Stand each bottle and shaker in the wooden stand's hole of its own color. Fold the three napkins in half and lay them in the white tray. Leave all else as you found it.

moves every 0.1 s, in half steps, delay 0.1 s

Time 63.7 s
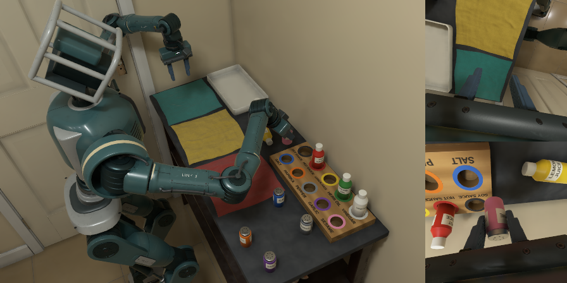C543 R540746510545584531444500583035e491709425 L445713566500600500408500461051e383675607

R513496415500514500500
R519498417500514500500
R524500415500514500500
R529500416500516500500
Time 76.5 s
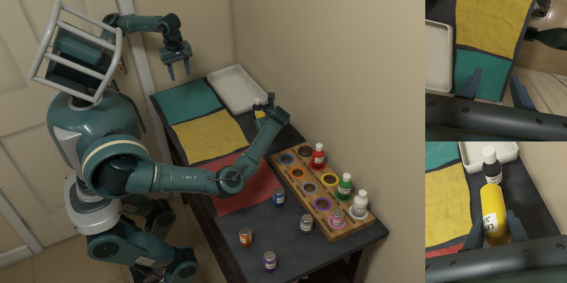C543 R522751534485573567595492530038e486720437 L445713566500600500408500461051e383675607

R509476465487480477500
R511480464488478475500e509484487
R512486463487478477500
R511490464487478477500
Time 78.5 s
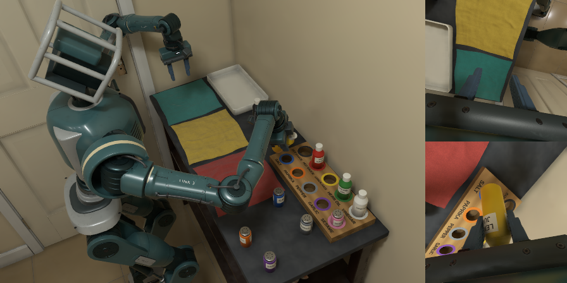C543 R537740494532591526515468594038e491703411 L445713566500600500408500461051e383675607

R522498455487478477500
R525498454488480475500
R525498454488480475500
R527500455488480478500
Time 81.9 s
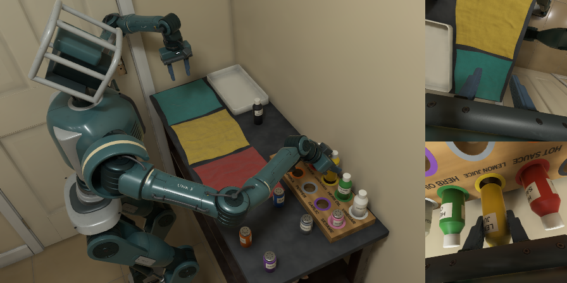C543 R574749474564573525464500593038e489705404 L445713566500600500408500461051e383675607

hold
R499500502
R497502501
R497506501
R500508500
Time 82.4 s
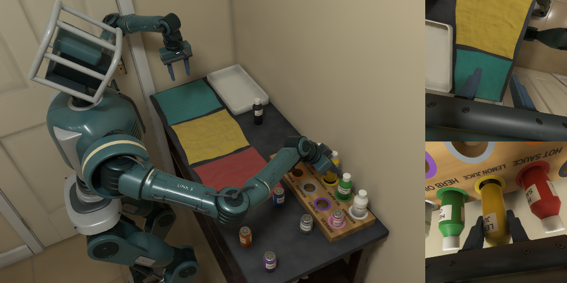C543 R574750474564573525464500593038e489705404 L445713566500600500408500461051e383675607

R500508500
R500510500
R500514500
R500516500
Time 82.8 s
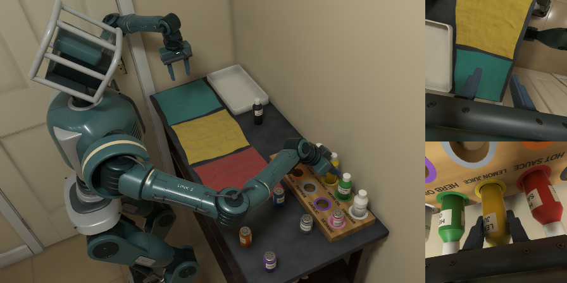C543 R574752474564573525464500593038e489706404 L445713566500600500408500461051e383675607

R498516499
R498514499
R500512500
R500510500
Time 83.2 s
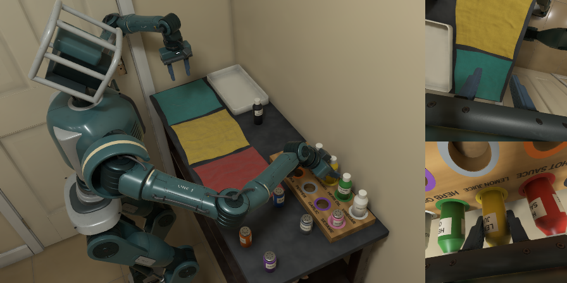C543 R574755474564573525464500593038e489708405 L445713566500600500408500461051e383675607

R500506500
hold
hold
R500500500500500500518
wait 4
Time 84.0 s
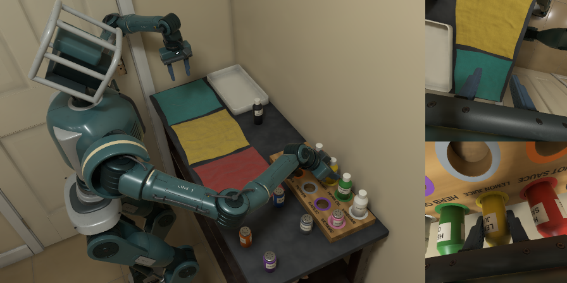C543 R574757474564573525464500593038e489708405 L445713566500600500408500461051e383675607

hold
hold
hold
hold
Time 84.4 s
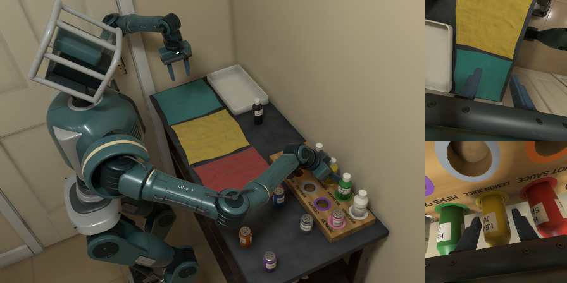C543 R574757474564573525464500593056e489708405 L445713566500600500408500461051e383675607

hold
R493494496
R486488493
R478480493
R472474491
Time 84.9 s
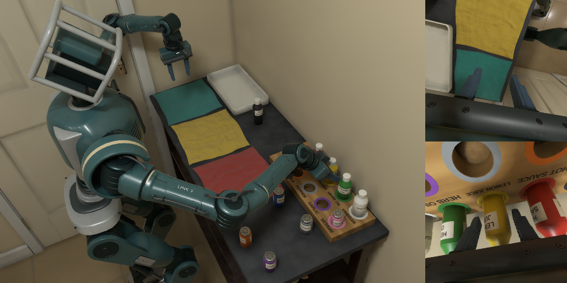C543 R572756473564573525464500593056e488708403 L445713566500600500408500461051e383675607

R468472486
R464472486
R464476489
R469480492500500500503
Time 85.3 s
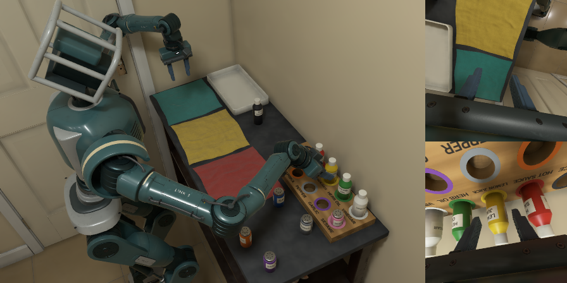C543 R565750470564573525464500593056e486705396 L445713566500600500408500461051e383675607

R469484499499496502500
R467486510499494502504
R461486522498492503500
R456486534498488503505
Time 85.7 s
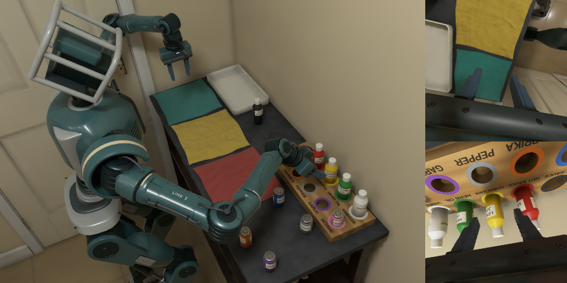C543 R558746470563573525462500593063e485704392 L445713566500600500408500461051e383675607

R449488548497486505500
R446490558497484505504
R444494564497482505500
R443500565497482505500
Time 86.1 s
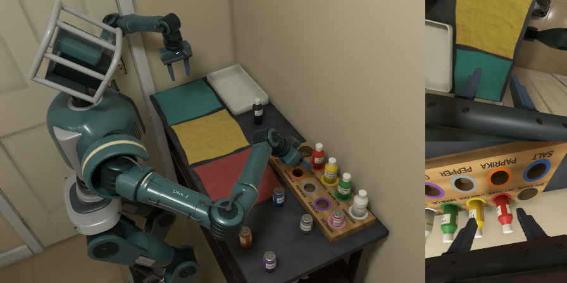C543 R546743480558576530452501588072e486703394 L445713566500600500408500461051e383675607

R445504569497484505500
R447506570497484505504
R447506573497484505500
R448508571497486505500
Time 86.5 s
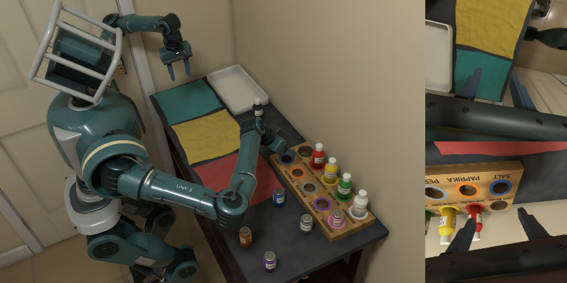C543 R534744495551579535441501581076e489704403 L445713566500600500408500461051e383675607

R451512571498486503500
R453514572498486503503
R455514573497486505500
R456514574497486505500
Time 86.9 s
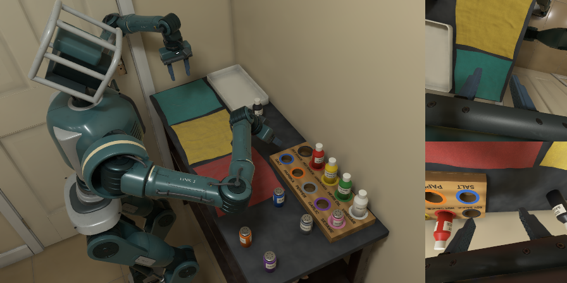C543 R524746509545581538434502575079e491705415 L445713566500600500408500461051e383675607

R458516575498488503500
R461516575498488503500
R463514574498490503500
R467514572501490503500
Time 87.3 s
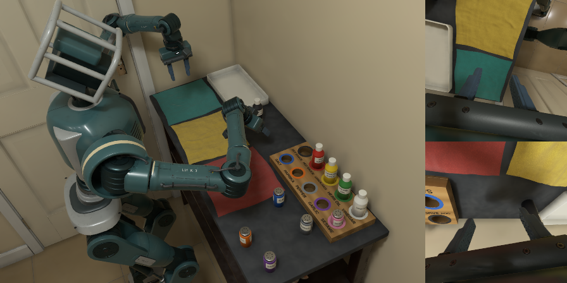C543 R515749526539583540427501568079e491707431 L445713566500600500408500461051e383675607

R477514568501490503500
R486516562499492502500
R492514557499494502500
R496512550e482510550
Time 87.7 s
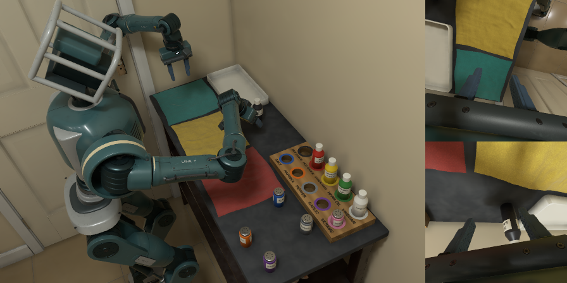C543 R508753543533585542421500562079e489708445 L445713566500600500408500461051e383675607

R503512543500498500500
R509516537500498500497
R519516534
R525516531500500500496
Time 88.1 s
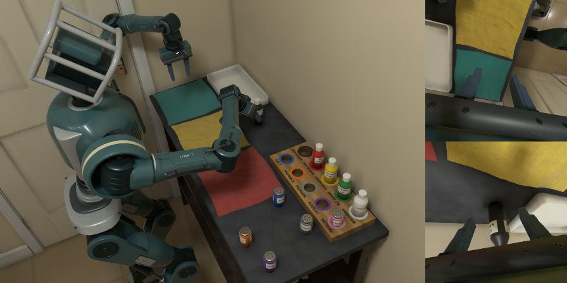C543 R509756553532585542420500560076e485709455 L445713566500600500408500461051e383675607

R524514530
R522510529501500498493
R520506525
R516504520500500500497
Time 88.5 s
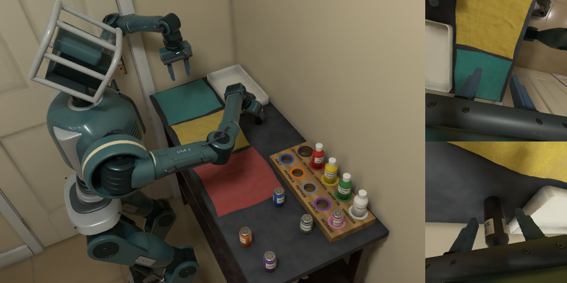C543 R514759560532585542420500560065e480709464 L445713566500600500408500461051e383675607

R510504514
R508502510
hold
hold
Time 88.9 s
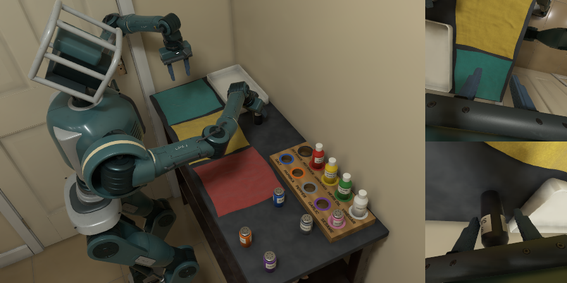C543 R517760564532585542420500560062e477708469 L445713566500600500408500461051e383675607

hold
R504500498500500500495
R505500496
R505500496500500500495
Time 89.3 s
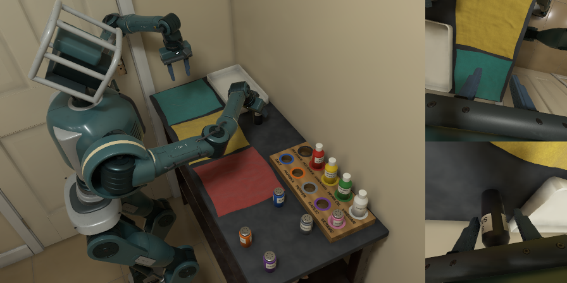C543 R517760563532585542420500560061e477708469 L445713566500600500408500461051e383675607

R501500498500500500495
hold
R500500500500500500495
hold
